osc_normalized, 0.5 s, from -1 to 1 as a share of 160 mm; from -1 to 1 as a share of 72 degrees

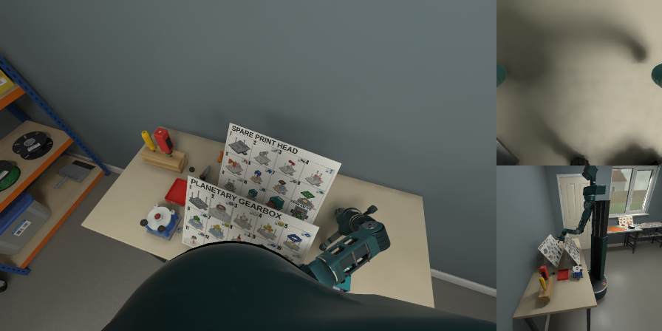R 271 -419 32, 2 -7 -100, -98 21 -4, 145, tips 0 -81 153, 70 40 152, -71 41 152. Base. Camera 99 -17 861, 55 -13 -82, -23 -97 0

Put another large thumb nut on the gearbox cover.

[0.031, -0.055, 0.020, 0.000, 0.000, 0.000, -0.93, 0.000, 0.000, 0.000, 0.000, 0.000, 0.000, 0.000, 0.000, 0.000, 0.000, 0.000, 0.000]
